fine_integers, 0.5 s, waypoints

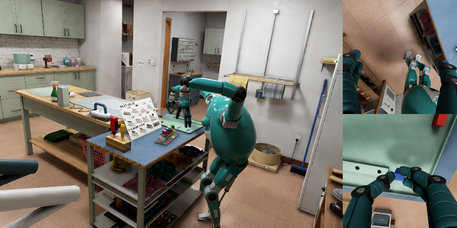R 400 -667 885, 0 1 -100, 92 -40 -1, 8, tips 0 -16 148, 12 6 144, -12 12 146. L 398 425 1156, 0 0 -100, 35 -94 1, 126, tips 0 75 145, 12 -74 147, -12 -74 147. Base. Camera 553 1732 1597, -6 -95 -29, -100 4 7
39984,-66741,88468,-26248,-17127,-29,816,0,-1647,14822,1151,588,14400,-1151,1169,14631,39779,42541,115622,30876,5525,26,12610,0,7514,14544,1152,-7407,14654,-1152,-7408,14653,0,0,0

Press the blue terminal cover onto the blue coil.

40351,-60337,91114,-24798,-18994,81,0,0,-720,14526,1152,174,14212,-1151,-206,14053,39777,42543,115620,30875,5525,26,12610,0,7514,14545,1151,-7409,14653,-1151,-7409,14653,1,-1,0
